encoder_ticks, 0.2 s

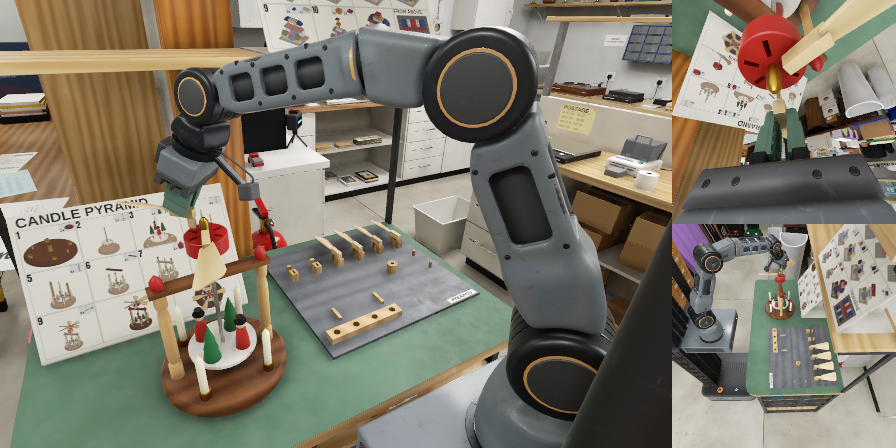R joints -37 20 83 5 51 -17, 502 344 361, 31 31 -90, -77 63 -5, 11. Torso joints 586. Base. Camera -103 389 622, 78 -42 -47, -47 -88 2
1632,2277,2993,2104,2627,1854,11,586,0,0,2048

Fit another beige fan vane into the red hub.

1635,2285,2989,2112,2630,1849,0,586,0,0,2048
